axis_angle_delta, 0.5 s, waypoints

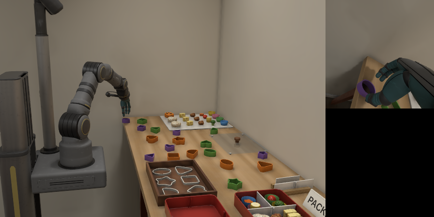R 319 520 56, 0 0 -100, 43 90 0, 40, tips 13 12 105, 18 63 105, 4 64 105. Base. Camera 128 -1362 547, 21 95 -24, 98 -21 1

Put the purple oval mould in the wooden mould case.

position: 0.1 0.1 -0.8; rotation: -0.23 0.01 0.97 1.1; gripper: 3.9; thumb: 0.0 0.2 0.0; index: 0.0 0.2 0.0; middle: 0.0 0.1 0.0
base: 0.0 0.0 0.0
